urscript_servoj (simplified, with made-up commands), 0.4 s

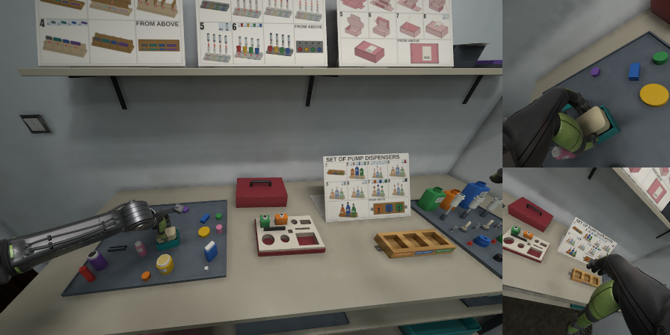R joints 120 72 -58 113 -81 114 -137, 333 -335 464, -1 0 -100, 100 0 -1, 96, tips 15 -12 123, 21 106 124, 4 106 125, -13 107 122, -28 104 102. L joints 62 75 -77 110 43 -65 76, 475 409 72, 0 -2 -100, -87 -50 1, 39, tips 15 -20 124, 23 -74 125, 6 -74 125, -10 -42 56, -22 -42 51. Torso joints 463. Base. Head 10 30. Camera 111 16 606, 85 15 -50, 17 -99 0
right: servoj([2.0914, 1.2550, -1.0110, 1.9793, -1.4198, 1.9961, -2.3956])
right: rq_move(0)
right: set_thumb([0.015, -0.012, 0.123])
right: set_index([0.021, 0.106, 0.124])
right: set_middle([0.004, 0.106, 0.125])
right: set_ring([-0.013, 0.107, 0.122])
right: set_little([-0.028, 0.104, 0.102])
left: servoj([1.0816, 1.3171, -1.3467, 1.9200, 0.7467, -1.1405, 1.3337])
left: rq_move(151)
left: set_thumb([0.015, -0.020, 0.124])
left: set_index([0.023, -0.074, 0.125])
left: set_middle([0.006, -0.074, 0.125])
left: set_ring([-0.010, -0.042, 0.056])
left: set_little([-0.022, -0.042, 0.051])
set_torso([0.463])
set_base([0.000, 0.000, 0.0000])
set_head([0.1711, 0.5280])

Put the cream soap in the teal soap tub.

left: servoj([1.0611, 1.3092, -1.3543, 1.9093, 0.7240, -1.1217, 1.3499])
left: rq_move(191)
left: set_thumb([0.016, -0.030, 0.122])
left: set_index([0.023, -0.068, 0.124])
left: set_middle([0.006, -0.069, 0.123])
left: set_ring([-0.011, -0.042, 0.057])
left: set_little([-0.022, -0.042, 0.050])
set_base([0.000, 0.000, -0.0001])
